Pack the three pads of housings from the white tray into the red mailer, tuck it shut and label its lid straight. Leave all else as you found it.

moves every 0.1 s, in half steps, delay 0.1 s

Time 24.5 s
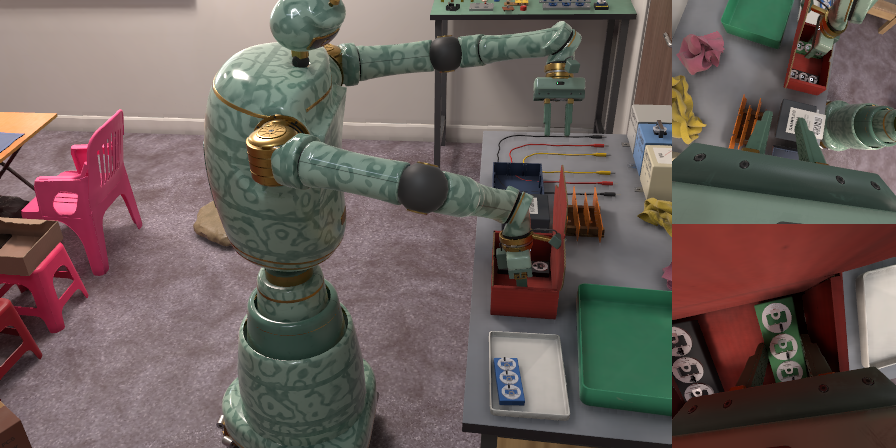C532 R586758576515598486481489402053e527669545 L615697648491584447402501518033e557666710

R497502499
hold
hold
hold
hold
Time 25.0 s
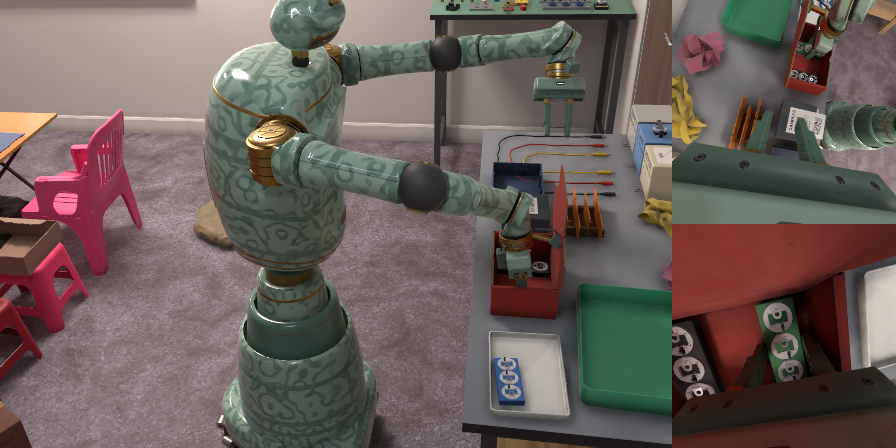C532 R586758576515598486481489402049e527669544 L615697648491584447402501518033e557667710

hold
R499466498
R499430498
R498402496500498500500
R496398491501492502500
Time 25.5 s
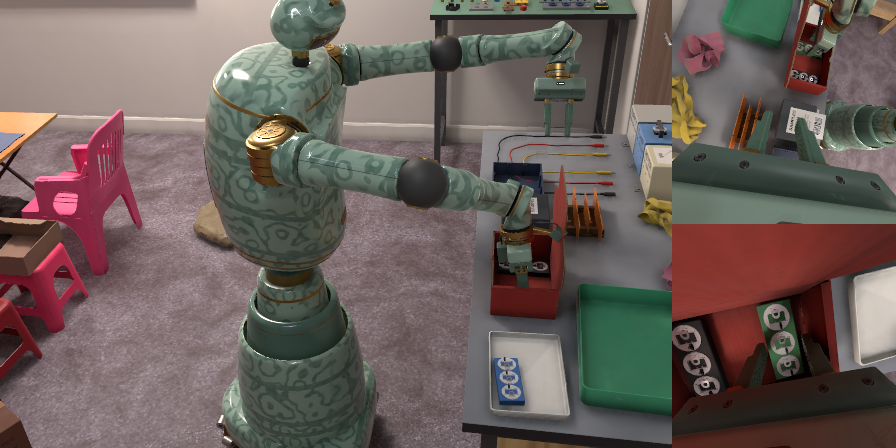C532 R586749575515598486481489402049e525661542 L615697648491584447402501518033e557667710

R491420473501480502500
R485454454503470503500
R483480444503464503500
R484494441503462503500
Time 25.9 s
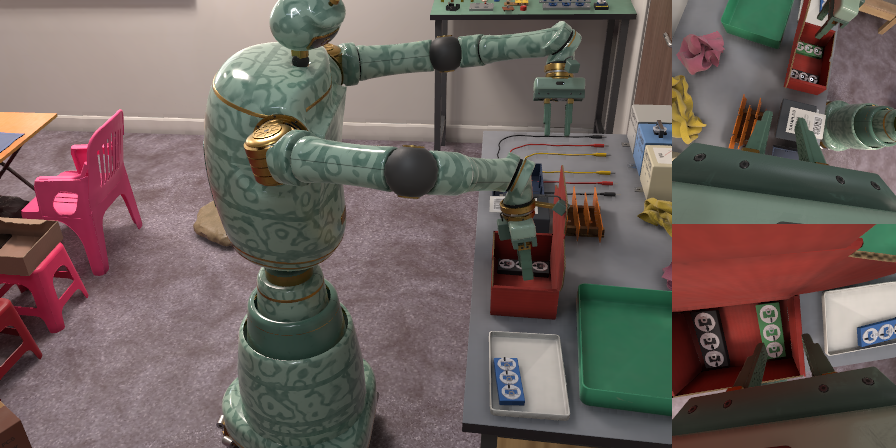C532 R584735568517598489497490401049e518657532 L615697648491584446402501518033e557667710

R483500444503460503500
R483500444502462506500
R483500442502462504500
R483500442503462503500
